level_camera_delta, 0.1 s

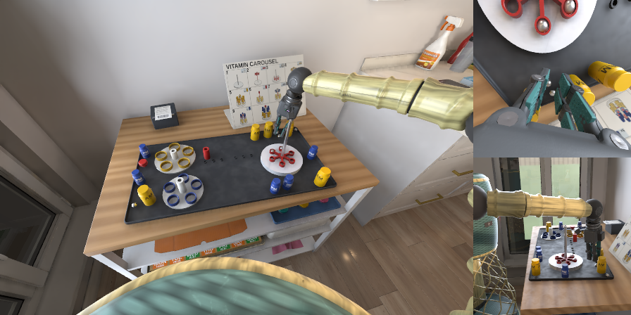R 197 511 678, -12 99 6, -89 -14 44, 21. Camera 1372, 0 71 70, 100 0 0

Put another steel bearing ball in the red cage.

R500509500500500501500
